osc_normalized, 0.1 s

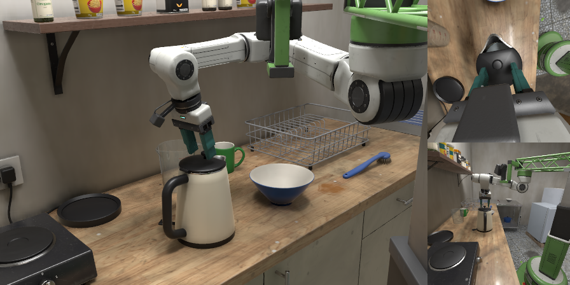R 491 377 235, 22 -19 -96, -65 -76 0, 52. Camera -551 279 603, 95 6 -32, 5 -100 -3

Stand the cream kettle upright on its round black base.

[-0.092, 0.079, -0.011, 0.035, 0.043, -0.003, -0.11]
